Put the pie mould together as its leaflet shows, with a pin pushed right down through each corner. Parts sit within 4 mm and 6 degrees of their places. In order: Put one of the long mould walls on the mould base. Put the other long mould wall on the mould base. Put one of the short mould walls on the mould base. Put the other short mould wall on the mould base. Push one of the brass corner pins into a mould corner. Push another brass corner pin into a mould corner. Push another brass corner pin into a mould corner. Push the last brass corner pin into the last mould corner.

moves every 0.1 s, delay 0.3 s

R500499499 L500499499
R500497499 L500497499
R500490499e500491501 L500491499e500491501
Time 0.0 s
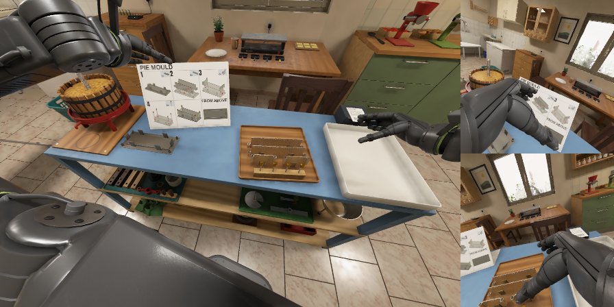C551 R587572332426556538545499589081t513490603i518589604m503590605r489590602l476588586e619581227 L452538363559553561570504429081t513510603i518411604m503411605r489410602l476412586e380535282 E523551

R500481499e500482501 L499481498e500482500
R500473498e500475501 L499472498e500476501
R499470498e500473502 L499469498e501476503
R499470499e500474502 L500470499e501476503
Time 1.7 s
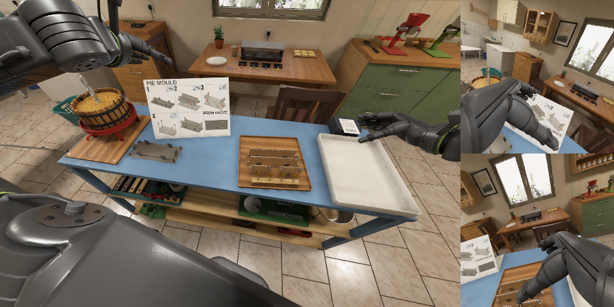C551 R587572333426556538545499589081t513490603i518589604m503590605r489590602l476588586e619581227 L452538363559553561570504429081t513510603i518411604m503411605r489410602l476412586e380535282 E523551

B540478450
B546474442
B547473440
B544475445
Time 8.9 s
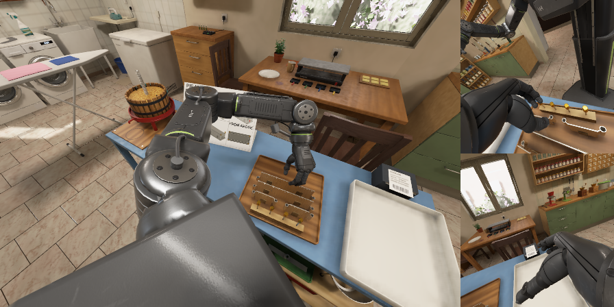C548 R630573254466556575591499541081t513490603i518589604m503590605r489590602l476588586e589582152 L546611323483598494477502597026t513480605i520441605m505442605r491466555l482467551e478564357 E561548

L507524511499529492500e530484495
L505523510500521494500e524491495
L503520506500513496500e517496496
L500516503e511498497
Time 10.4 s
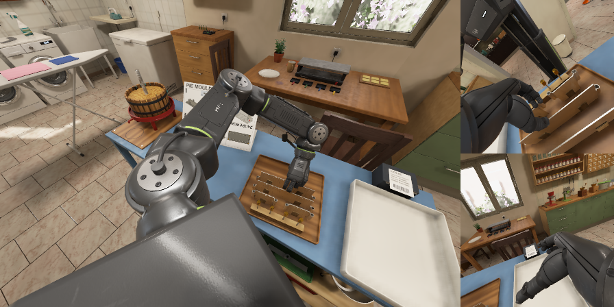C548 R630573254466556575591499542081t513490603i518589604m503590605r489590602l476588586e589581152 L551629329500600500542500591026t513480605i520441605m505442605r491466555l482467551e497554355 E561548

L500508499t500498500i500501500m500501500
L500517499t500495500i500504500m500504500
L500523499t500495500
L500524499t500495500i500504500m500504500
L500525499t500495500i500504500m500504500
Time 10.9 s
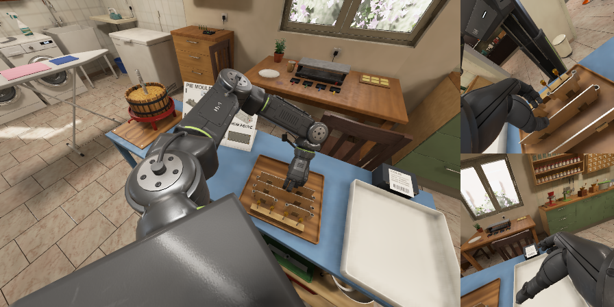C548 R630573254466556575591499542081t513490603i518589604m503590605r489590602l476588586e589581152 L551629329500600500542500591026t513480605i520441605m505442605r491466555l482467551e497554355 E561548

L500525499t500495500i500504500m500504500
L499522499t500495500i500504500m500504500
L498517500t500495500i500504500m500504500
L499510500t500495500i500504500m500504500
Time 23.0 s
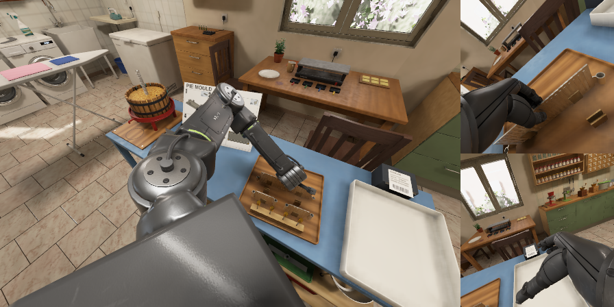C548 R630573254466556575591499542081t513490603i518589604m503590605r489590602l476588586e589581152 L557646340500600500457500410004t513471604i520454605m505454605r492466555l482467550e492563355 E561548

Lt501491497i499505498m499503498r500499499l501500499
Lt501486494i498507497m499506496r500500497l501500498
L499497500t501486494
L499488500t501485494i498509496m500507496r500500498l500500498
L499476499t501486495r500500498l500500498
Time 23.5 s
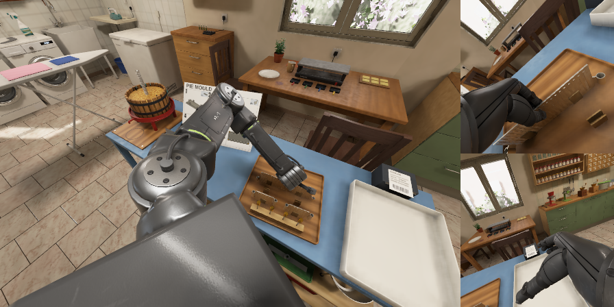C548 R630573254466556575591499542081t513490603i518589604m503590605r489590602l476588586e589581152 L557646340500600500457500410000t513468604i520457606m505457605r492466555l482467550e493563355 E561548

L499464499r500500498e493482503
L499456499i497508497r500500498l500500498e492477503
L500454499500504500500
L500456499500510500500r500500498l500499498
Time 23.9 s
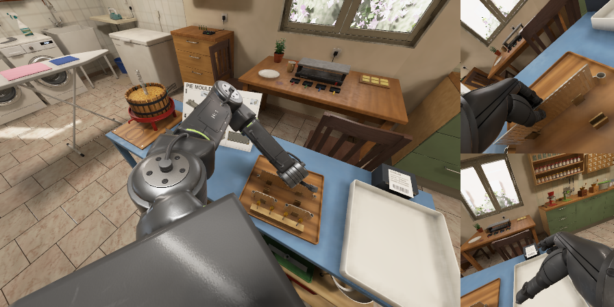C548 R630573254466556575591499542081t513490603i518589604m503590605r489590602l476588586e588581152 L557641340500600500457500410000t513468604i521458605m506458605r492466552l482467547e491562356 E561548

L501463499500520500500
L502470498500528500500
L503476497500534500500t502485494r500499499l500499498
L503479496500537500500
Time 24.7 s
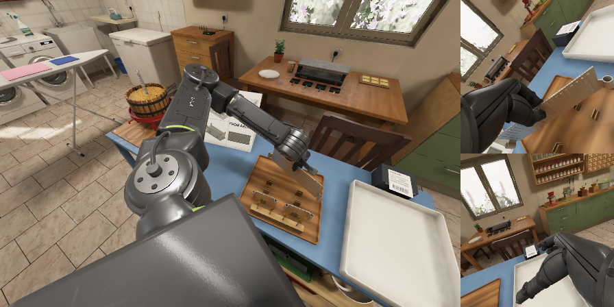C548 R630574254466556575591499542081t513490603i518589604m503590605r489590602l476588586e589582152 L559617339499600501420500440000t513468604i521459605m506457605r492466548l482465543e476551358 E561548

L504489497499527499500
L503492498500519499500
L501495498500511499500
hold
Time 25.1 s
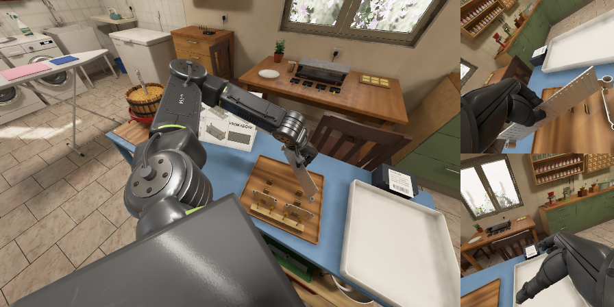C548 R630573254466556575591499542081t513490603i518589604m503590605r489590602l476588586e589581152 L561611338499600500402500480000t513468604i521459605m506457605r491465548l482465543e469548357 E561548

hold
hold
hold
Lt503485494r500499499
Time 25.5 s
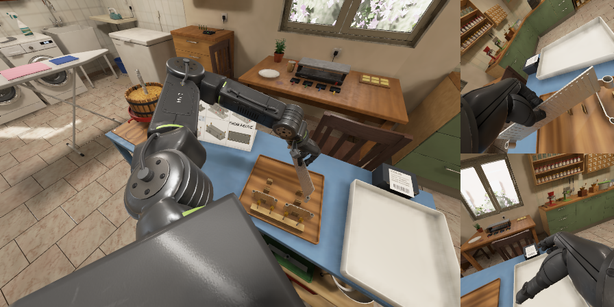C548 R630572254466556575591499542081t513490603i518589604m503590605r489590602l476588586e589581152 L561609337500600501400500493000t513468604i521459605m506457605r491465548l482465543e468547357 E561548

hold
L499500499
hold
hold
hold
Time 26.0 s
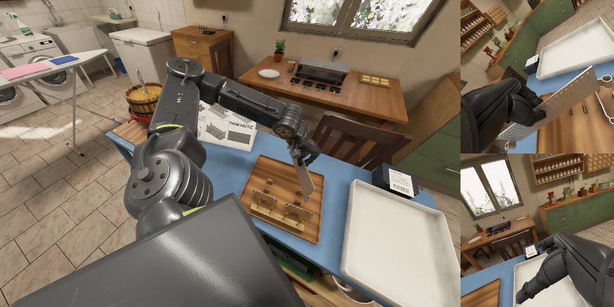C548 R630573254466556575591499542081t513490603i518589604m503590605r489590602l476588586e589581152 L561609337500600500400500493000t513468604i521459605m506457605r491464547l482465543e468547357 E561548

R499499499e500499501 L499498499e503498500
R499495499e500495501 L499494499e503494500
R499487499e500487501 L499487499e503487500
R499478499e501480502 L499478499e502480500
R499470499e502475502 L499470499e501475500
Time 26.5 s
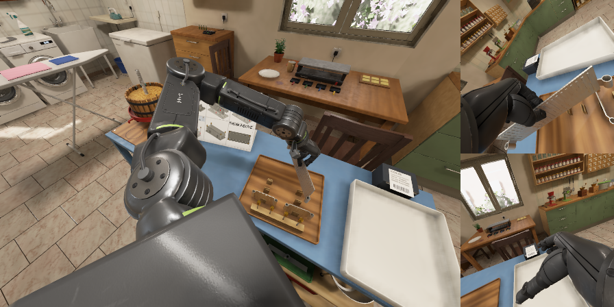C548 R630573254466556575591499542081t513490603i518589604m503590605r489590602l476588586e589581152 L561610337500600500400500493000t513468604i521458605m506457605r491464547l482465543e468547357 E561548

R498470499e502475502 L499469499e501474500
R499473499e501476502 L499472499e502476500
R499475499e500476502 L499474499e502475500
R499473499e500474501 L499474499e502474500
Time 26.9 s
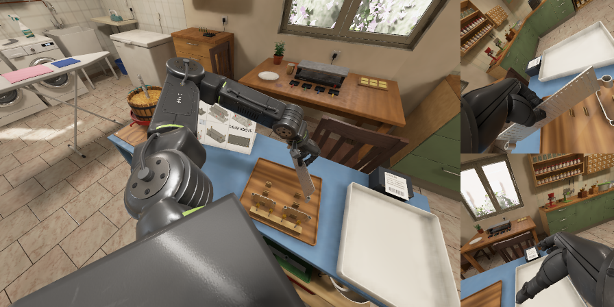C548 R630572254466556575591499542081t513490603i518589604m503590605r489590602l476588586e589582152 L561609337500600500400500493000t513468604i521458605m506457605r491464547l482465543e468548357 E561548

R499475499e500474501 L499475500e503473500
R499481499e499478500 L499481499e504476500
hold
L499496499
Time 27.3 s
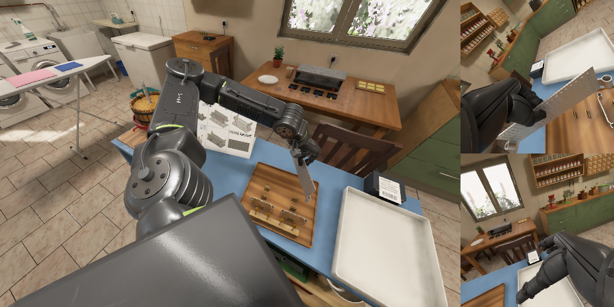C548 R630572254466556575591499542081t513490603i518589604m503590605r489590602l476588586e589582152 L561609337500600500400500493000t513468604i521458605m506457605r491464547l482465543e467548357 E561548

hold
hold
hold
hold
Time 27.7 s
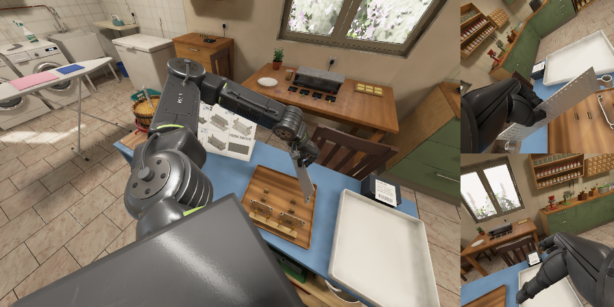C548 R630573254466556575591499542081t513490603i518589604m503590605r489590602l476588586e589582152 L561611337500600500400500493000t513468604i521458605m506457605r491464547l482465543e468547357 E561548

B500501502
B498506511
B495513527
B492521543
L495499504499500500500 B489528555
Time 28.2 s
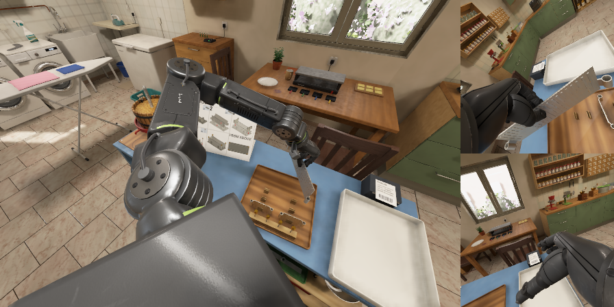C548 R630573254466556575591499542081t513490603i518589604m503590605r489590602l476588586e589582152 L561610337500600500400500493000t513468604i521458605m506457605r491464547l482465543e468547357 E561548

B487532563
R496498502 B486534568
Lt504485494 B486533567
B487530561
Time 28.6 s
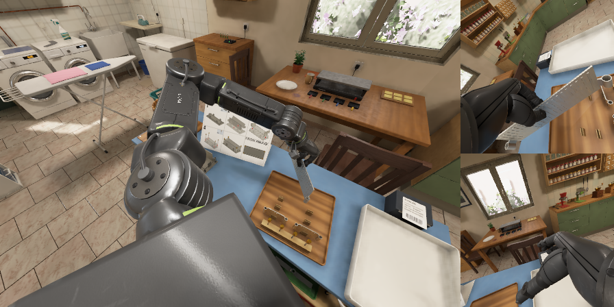C548 R629573255466556575591499542081t513490603i518589604m503590605r489590602l476588586e587581153 L560610338500600501400500493000t513468604i521458605m506457605r491464547l482465543e466547358 E561548

B490526551
B493519538
B496511522
B498505511
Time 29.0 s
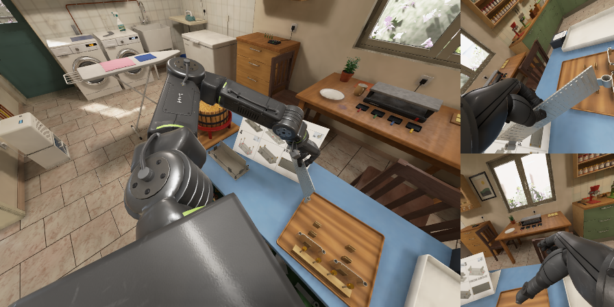C549 R630573254466557575591499542081t513490603i518589604m503590605r489590602l476588586e589581151 L561610337500600500400500493000t514468604i521458605m506457605r491464547l482465543e468547356 E561548

B500507514
B501515529
B501525545
L494501507 B500532557
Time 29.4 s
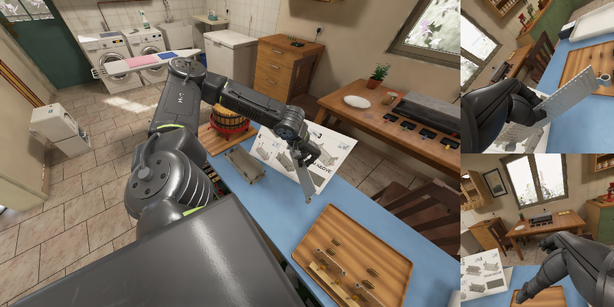C548 R630573254466557575591499542081t513490603i518589604m503590605r489590602l476588586e589581151 L562610337500600500400500493000t514468604i521458605m506457605r491464547l482465543e469547356 E561548

B500536565
B500537568
B500535566
B500532560
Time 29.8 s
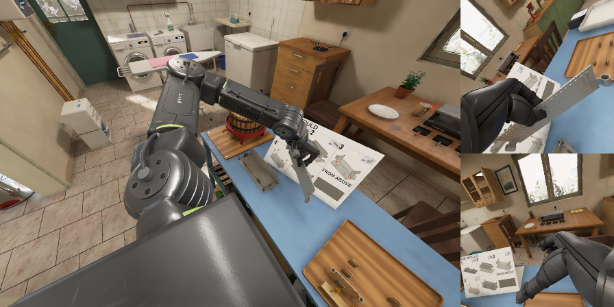C548 R629573255466556575591499542081t513490603i518589604m503590605r489590602l476588586e588582154 L561610338500600500400500493000t514468604i521458605m506457605r491464547l482465543e466547358 E561548

B500526549
B500518535
B500510519
hold
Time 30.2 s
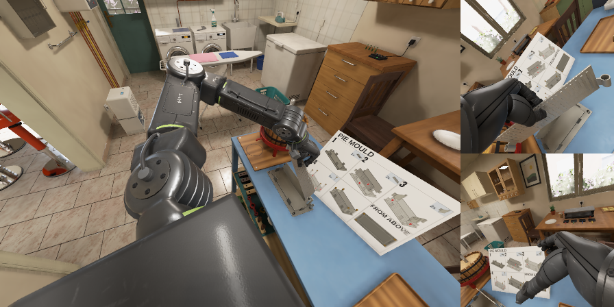C548 R629573254466557575591499542081t513490603i518589604m503590605r489590602l476588586e589581151 L561610337500600500400500493000t514468604i521458605m506457605r491464547l482465543e468547356 E561548

hold
hold
hold
hold
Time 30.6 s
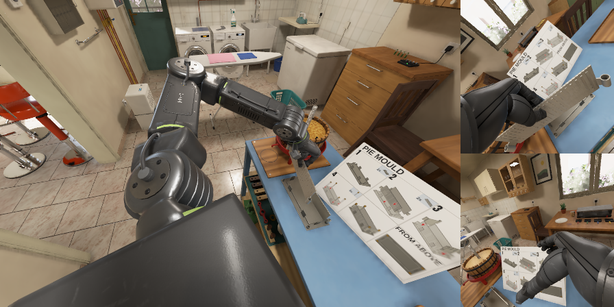C549 R630573254466557575591499542081t513490603i518589604m503590605r489590602l476588586e589581151 L562610336500600500400500493000t514468604i521458605m506457605r491464547l482465543e469547356 E561548

hold
hold
hold
hold
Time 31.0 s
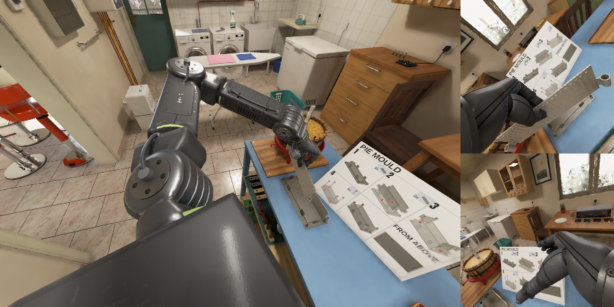C548 R630573254466556575591499542081t513490603i518589604m503590605r489590602l476588586e588582153 L561610337500600500400500493000t514468604i521458605m506457605r491464547l482465543e468547357 E561548

E492502
Lt502484494i496508497m498506497 E472505
E442509
E409514
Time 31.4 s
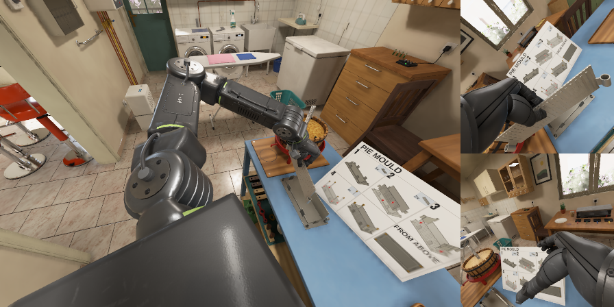C548 R630573254466556575591499542081t513490603i518589604m503590605r489590602l476588586e589581152 L561610337500600500400500493000t514468604i521458605m506457605r491464547l482465543e468547357 E561548

E381519
E360522
E349524
E348524
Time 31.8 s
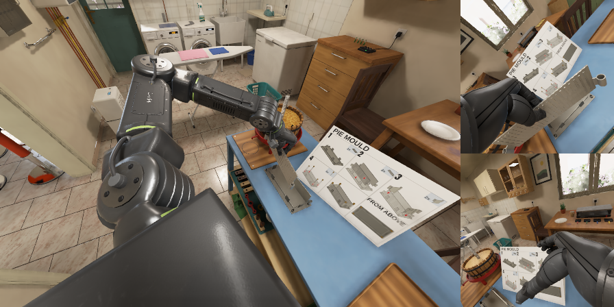C550 R623572281452556567581499559081t513490603i518589604m503590605r489590602l476588586e603581172 L539610348500600500404500473000t513468604i519458606m504457605r491464547l482465543e444547349 E550550

E357523
E375520
E402515
E437510
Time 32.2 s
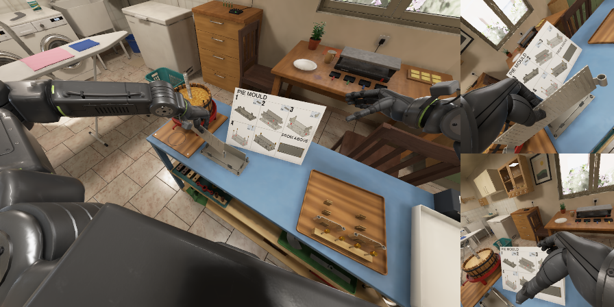C555 R580571340424556532539499592081t513490603i518589604m503590605r489590602l476588586e619579237 L473608354500600500431500427000t513468604i519458606m504457605r491464547l482465543e391545305 E518555

hold
hold
hold
hold
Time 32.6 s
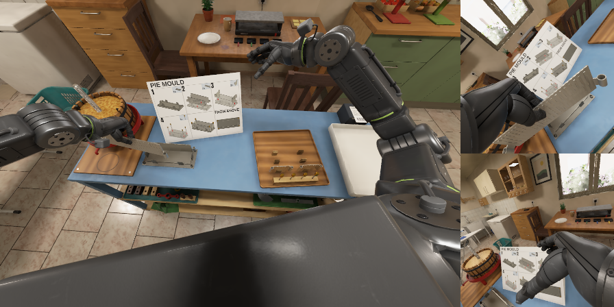C560 R512570368418556487484499599081t513490603i518589604m503590605r489590602l476588586e599578301 L414607324500600500480500402000t513468604i519458606m504457605r491464547l482465543e370544240 E487560

Lt502485494
hold
hold
L503512507500498500500
L506532519500495500500
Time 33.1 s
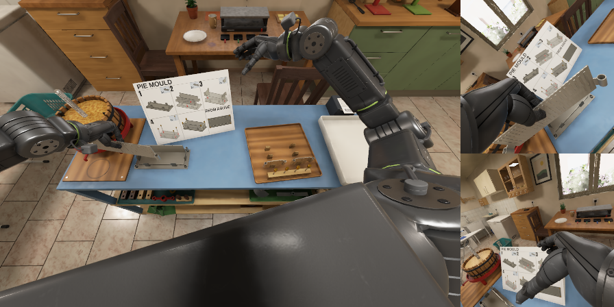C561 R506570369419556484480499598081t513490603i518589604m503590605r489590602l476588586e597578306 L410607320500600500484500401000t513468604i519458606m504457605r491464547l482465543e370544234 E484560

L509552527500492500500
L510564530500491500500
L509566525501492500500
L507561519501493500500e515532537
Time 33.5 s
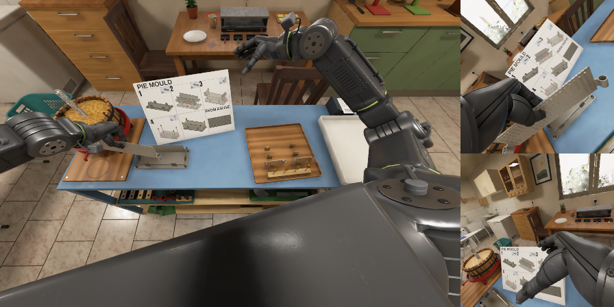C561 R506569369419556484480499598081t513490603i518589604m503590605r489590602l476588586e596578306 L411611323500600500487500401000t513468604i519458606m504457605r491464547l482465543e371544239 E484560

L505547511501495500500e513526527
L503532505501496500500
L502518501
hold
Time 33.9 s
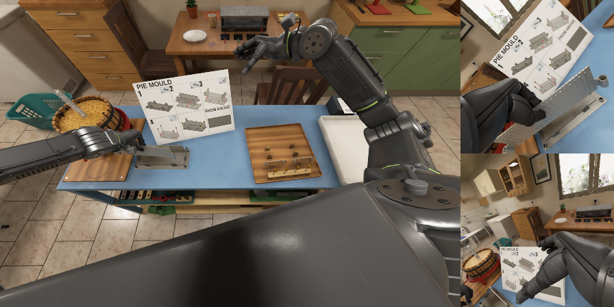C561 R506570369419556484480500598081t513490603i518589604m503590605r489590602l476588586e596578305 L414634332500600499496499400000t513468604i519458606m504457605r491464547l482465543e375554254 E484560

hold
hold
hold
L500499499t501485494
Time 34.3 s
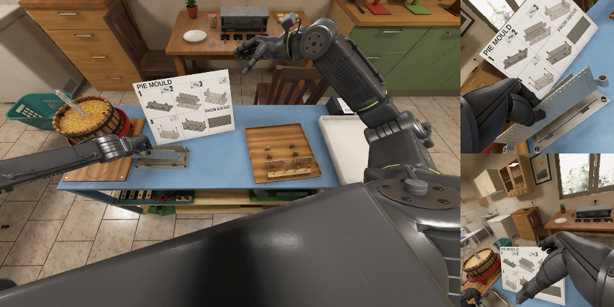C561 R506570369419556484480499598081t513490603i518589604m503590605r489590602l476588586e597578306 L415642334501600500500500400000t513468604i519458606m504457605r491464547l482465543e377559258 E484560

hold
L499499500
hold
hold
hold
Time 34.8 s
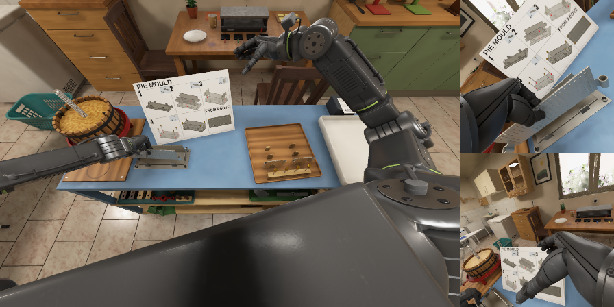C561 R506570369419556484480499598081t513490603i518589604m503590605r489590602l476588586e596578306 L414643334500600500500500400000t512468604i519458606m504457605r491464547l482465543e377559258 E484560

L500509501502499500500
L500519503503497500500
L501526505504497500500
L501526505504497500500
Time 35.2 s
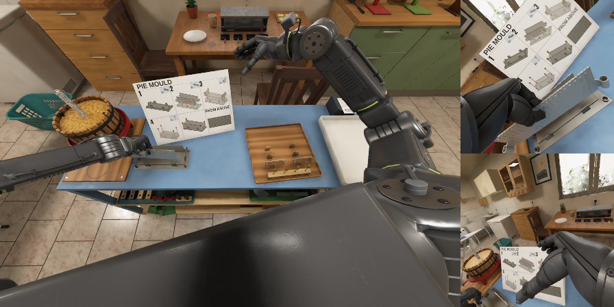C561 R506570369419556484480499598081t513490603i518589604m503590605r489590602l476588586e597578306 L414643335500600500500500400000t512468604i519458606m504457605r491464547l482465543e377559258 E484560

L500524503504498500500
L500521500502498500500
L500518496499499500500
L500514495497500500500
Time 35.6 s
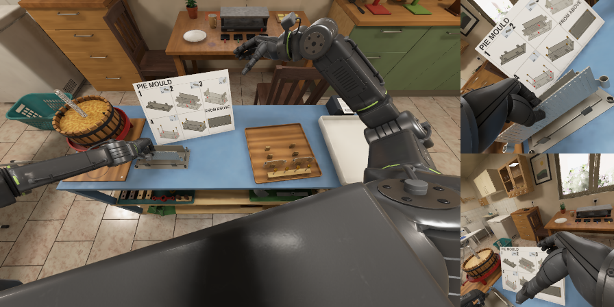C561 R506570369419556484480499598081t513490603i518589604m503590605r489590602l476588586e596578306 L414650337500600503503503400000t512468604i519458606m504457605r491464547l482465543e379566259 E484560

L500512494496500500500
L500510494496500500500e504499508
L501510494
L500509496
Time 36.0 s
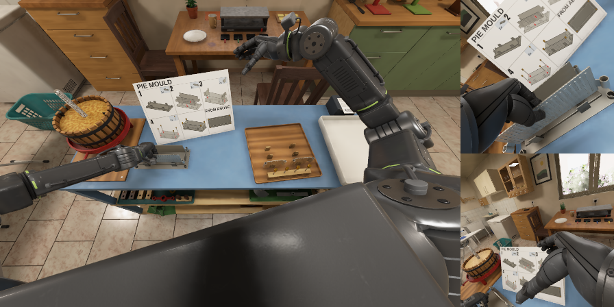C561 R506570369419556484480499598081t513490603i518589604m503590605r489590602l476588586e597578306 L414657337501600504504504400000t512468604i519458606m504457605r491464547l482465543e381571260 E484560

L500507497502500500500
L500505497504500500500
L500502497504500500500
hold
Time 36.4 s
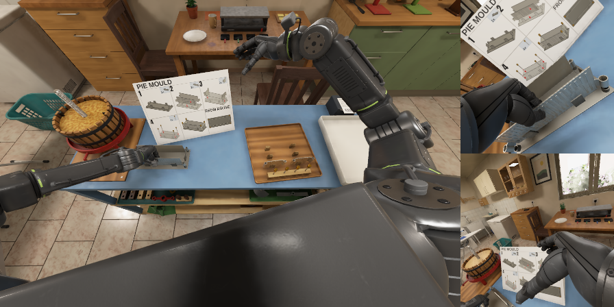C561 R506570369419556484480499598081t513490603i518589604m503590605r489590602l476588586e596578306 L414662335501600500504500400000t512468604i519458606m504457605r491464547l482465543e382571261 E484560

hold
hold
hold
Rr500499500
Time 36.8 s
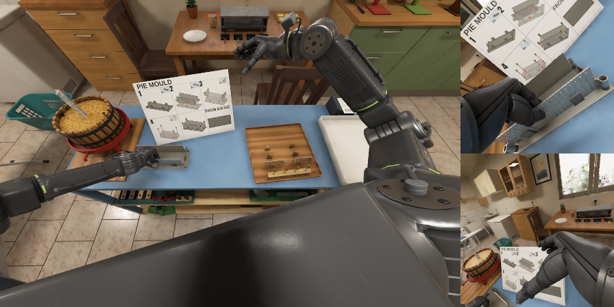C561 R506569369419556484480499598081t513490603i518589604m503590605r489590602l476588586e597578306 L414663335501600503504503400000t512467604i519458606m504457605r491464547l482465543e382574260 E484560

Ri501500500m501500500r500483501l501493503
Ri502500500r501456489l503469505
Rm502500500r502446464l506449489
Rr502462455l505453465
Rr501486464l504475460
Rl501494475
